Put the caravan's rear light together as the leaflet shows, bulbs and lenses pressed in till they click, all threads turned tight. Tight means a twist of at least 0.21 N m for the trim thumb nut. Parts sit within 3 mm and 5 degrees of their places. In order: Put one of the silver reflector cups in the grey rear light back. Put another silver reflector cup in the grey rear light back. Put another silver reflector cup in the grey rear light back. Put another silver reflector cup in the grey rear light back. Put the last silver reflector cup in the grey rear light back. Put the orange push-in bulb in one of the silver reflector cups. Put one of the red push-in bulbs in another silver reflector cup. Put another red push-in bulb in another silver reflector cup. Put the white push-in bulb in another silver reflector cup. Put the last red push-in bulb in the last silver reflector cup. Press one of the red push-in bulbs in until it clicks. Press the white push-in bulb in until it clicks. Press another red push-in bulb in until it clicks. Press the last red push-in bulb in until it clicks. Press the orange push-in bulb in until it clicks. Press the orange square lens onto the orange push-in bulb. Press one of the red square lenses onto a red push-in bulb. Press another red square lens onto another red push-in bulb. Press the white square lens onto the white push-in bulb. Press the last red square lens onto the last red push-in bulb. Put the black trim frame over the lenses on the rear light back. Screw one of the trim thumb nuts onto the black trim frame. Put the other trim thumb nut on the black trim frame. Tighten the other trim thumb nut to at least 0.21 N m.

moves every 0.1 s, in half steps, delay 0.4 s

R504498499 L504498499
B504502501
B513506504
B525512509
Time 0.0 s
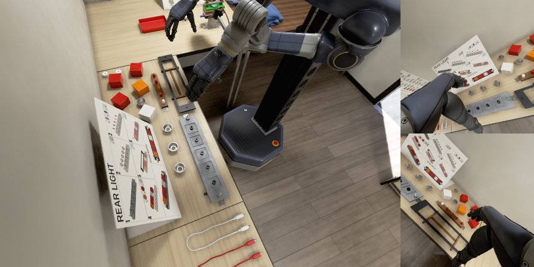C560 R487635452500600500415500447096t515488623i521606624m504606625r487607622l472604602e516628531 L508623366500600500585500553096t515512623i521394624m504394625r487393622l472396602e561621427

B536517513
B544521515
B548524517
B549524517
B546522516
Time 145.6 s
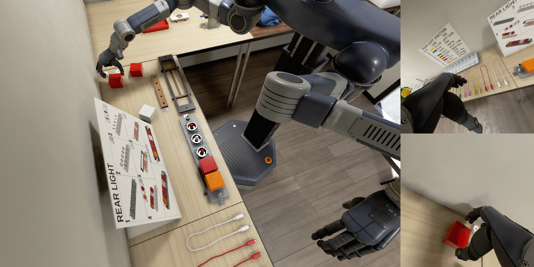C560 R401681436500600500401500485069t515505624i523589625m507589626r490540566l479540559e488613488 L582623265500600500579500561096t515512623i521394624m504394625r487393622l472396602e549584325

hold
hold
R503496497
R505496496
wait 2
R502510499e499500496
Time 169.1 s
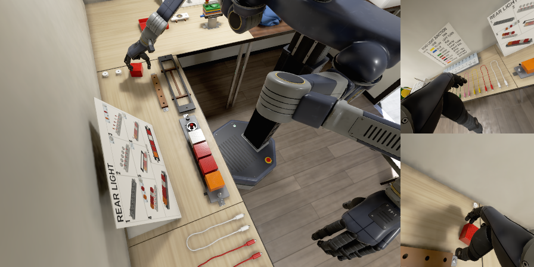C560 R432677446500600500400500492069t515505624i523589626m506589626r490540566l479539560e504589501 L582623265500600500579500561096t515512623i521394624m504394625r487393622l472396602e549584325

R500504504500502500500
hold
hold
R502498499
hold
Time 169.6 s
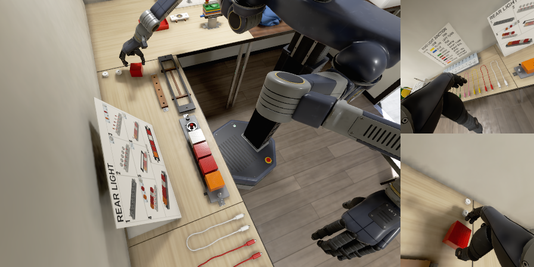C560 R424681457500600500400500493069t515505624i523589626m506589626r490540566l479539560e504592502 L582623265500600500579500561096t515512623i521394624m504394625r487393622l472396602e549584325

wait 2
R504498499
hold
R504496499
hold
R502498499
hold
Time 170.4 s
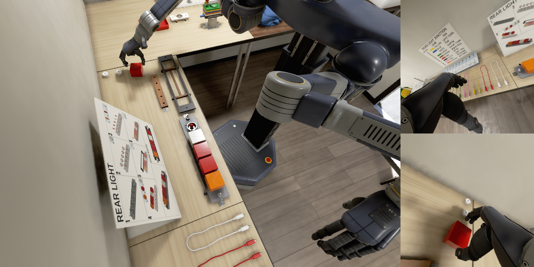C560 R424681456500600500400500493069t515505624i523589626m506589626r490540566l479539560e504592502 L582623265500600500579500561096t515512623i521394624m504394625r487393622l472396602e549584325

R502506499
R502516499
R502524499
R503526501
R503520501t500506500i500496500m500495500
R504512499
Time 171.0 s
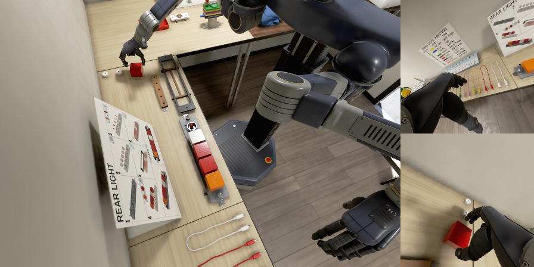C560 R424682456500600500400500493069t515505624i523589626m506589626r490540566l479539560e504592502 L582623265500600500579500561096t515512623i521394624m504394625r487393622l472396602e549584325

Rt500506500i500496500m500495500
Rt500505500i500496500m500495500
R503498501t500505500i500496500m500495500
Rt500499500i500495500m500499500
Rt500501500i501500500m500499500
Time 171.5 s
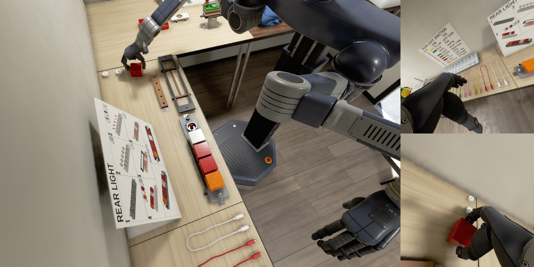C560 R424687456500600500400500493063t515508624i523586626m506586626r490540566l479539560e503597502 L582623265500600500579500561096t515512623i521394624m504394625r487393622l472396602e549584325

Rt500512499i500496499m500494498r500500499l500500499
R504486499t501524497i499491499m500489497r500500497l500500497e499486496
R505464496t502531494i499487498m500486496l501500497e503470497
R512440487t502529494i499487499m500486497r500500497e509456497
R526422473t502530493i499485498m500484496r500500497l501501497
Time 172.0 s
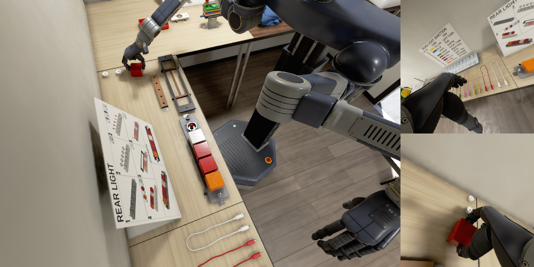C560 R424688456500600500400500493056t515510624i524581626m506582626r490540566l479539560e503597502 L582623265500600500579500561096t515512623i521394624m504394625r487393622l472396602e549584325

R544424452500498500500e522470507
R559440434500494500500t502529494r500500497l500500498e517496511
R568462424500492500500r500500497l500500498e505510507
R570478419500490500500
R571488416500488500500
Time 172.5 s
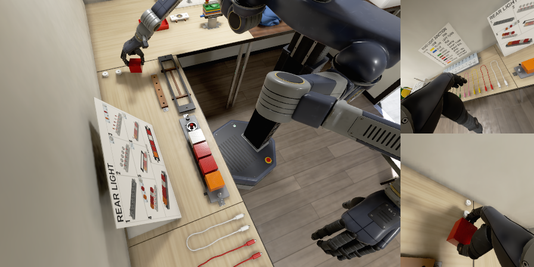C560 R425679454500600500400500493052t515514624i524581625m506581625r490540562l479539557e505589502 L582623265500600500579500561096t515512623i521394624m504394625r487393622l472396602e549584325

R573494415500490500500r500501498l500501498e469504479
R575498415499492498500e457506471
R575498415499492498500e449506461
R573500415500492500500r499502499l500501499e442508451
R573500415500492500500e436512441
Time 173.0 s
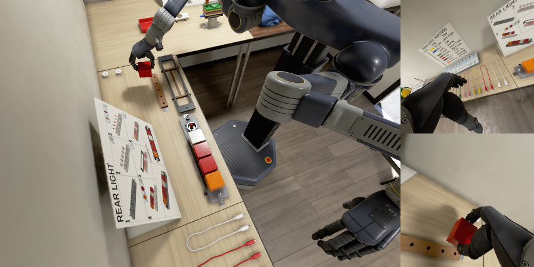C560 R444667433499600500401500485052t515514624i524581625m507581625r490540558l479540553e506589502 L582623265500600500579500561096t515512623i521394624m504394625r487393622l472396602e549583325

R573498415500492500500e433512427
R574500417500492500500e433514412
R573500415500490500500e437516398
R573500415499490498500e444516388
R574504417499490498500e453518383
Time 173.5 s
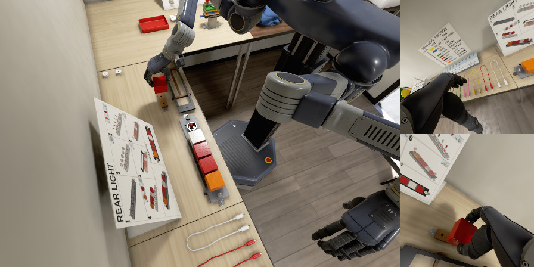C560 R462667411500600500402500479052t515514624i524581625m507581625r490542556l478541551e492591490 L582623265500600500579500561096t515512623i521394624m504394625r487393622l472396602e549583325

R573510420500488500500e463524377
R566518425500490500500e475528381
R561528433e488532385
R547536449t503530493
R529542470
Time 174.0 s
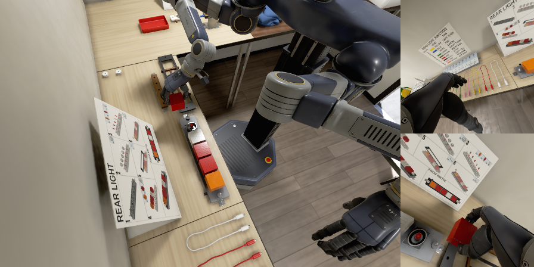C560 R483667386500600500405500469052t515514624i524581625m507581625r490543556l478542551e476595462 L582623265500600500579500561096t515512623i521394624m504394625r487393622l472396602e549583325

R515534488
R506516498
hold
hold
hold
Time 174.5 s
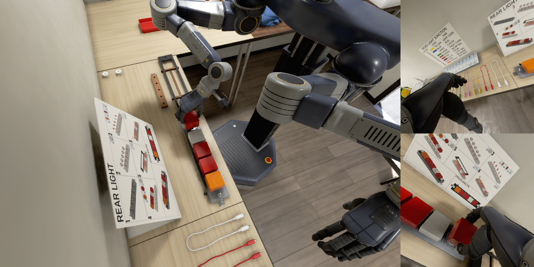C560 R497674370500600500406500465052t515514624i524581625m507581625r490543556l478542551e472604435 L582623265500600500579500561096t515512623i521394624m504394625r487393622l472396602e549584325

hold
hold
hold
R500500504
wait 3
R499508498502498495500
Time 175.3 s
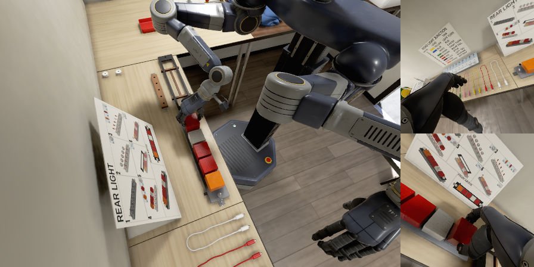C560 R498678369500600500406500465052t516514624i524581625m507581625r490543556l478542551e472606434 L582623265500600500579500561096t515512623i521394624m504394625r487393622l472396602e549584325

R499518496503498490500
R497520499503500490500
R498518501504500492500e500504504
R501514502e500502500
R503510501e498502501
